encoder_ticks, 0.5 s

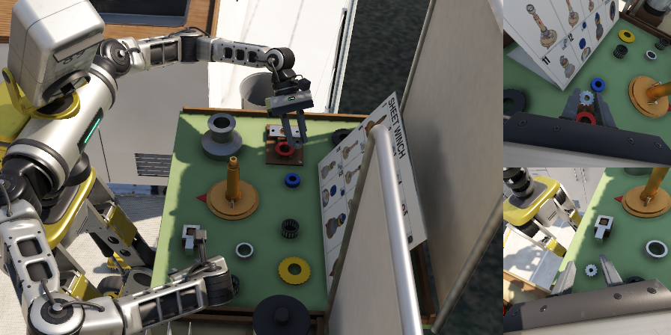R joints 96 51 -111 98 -41 76 -99, 362 -147 66, -47 53 -71, 75 66 0, 45. L joints 39 60 -28 95 -85 69 -39, 516 283 85, 40 -58 -71, -83 -56 0, 26. Torso joints 404. Base. Camera 637 -815 1184, -14 66 -74, 97 25 3
3146,2626,787,3158,1579,2912,924,45,2488,2731,1725,3124,1077,2834,1603,26,404,0,0,2048

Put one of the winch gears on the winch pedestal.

3146,2626,787,3158,1579,2911,924,45,2457,2722,1709,3251,1151,2897,1510,0,404,0,0,2048
